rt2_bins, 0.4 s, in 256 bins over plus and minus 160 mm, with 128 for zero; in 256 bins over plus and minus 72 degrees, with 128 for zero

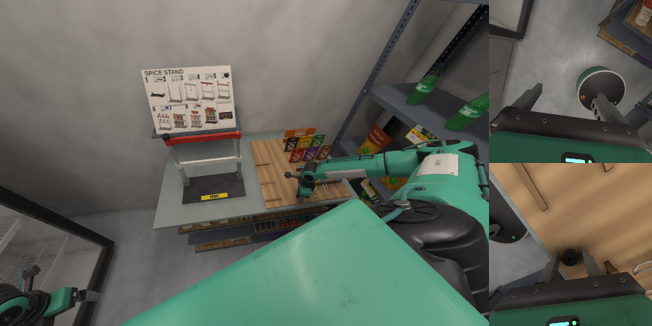R 395 -488 887, 0 -1 -100, 82 -58 1, 47. L 344 438 988, 0 0 -100, 0 -100 0, 110. Base. Head -26 49. Camera 124 -34 1653, 59 -28 -75, -43 -90 0

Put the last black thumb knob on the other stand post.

0 128 128 127 128 128 128 239 128 128 128 128 128 128 0 128 128 128 128 128
